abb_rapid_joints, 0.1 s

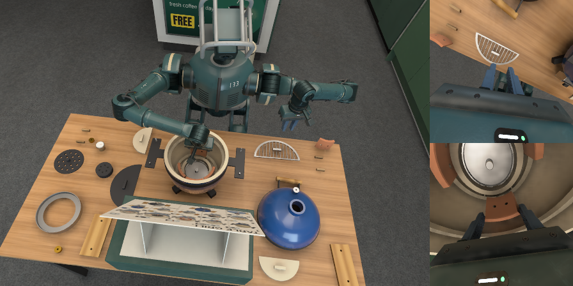R joints 105 24 -95 102 -57 95 -101, 345 -56 907, -34 -5 -94, -1 -100 5, 74. L joints 139 80 -99 133 -56 111 -106, 256 303 1001, 2 0 -100, 25 -97 0, 24. Torso joints 257. Base. Camera 963 19 1879, -56 -1 -83, -10 99 5
T_ROB_R: MoveAbsJ [104.9,23.7,-94.8,102.1,-57.4,95.3,-100.6], vmax, fine, tool0;
T_ROB_R: g_MoveTo 74.2;
T_ROB_L: MoveAbsJ [139.3,80.0,-98.7,133.3,-55.7,111.5,-105.8], vmax, fine, tool0;
T_ROB_L: g_MoveTo 24.5;
Set_torso [257.3];
Set_base [0.0,0.0,0.0];

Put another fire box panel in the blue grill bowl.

T_ROB_R: MoveAbsJ [104.5,23.6,-95.0,102.3,-57.8,94.9,-100.5], vmax, fine, tool0;
T_ROB_R: g_MoveTo 64.3;
Set_base [-0.2,0.1,0.0];
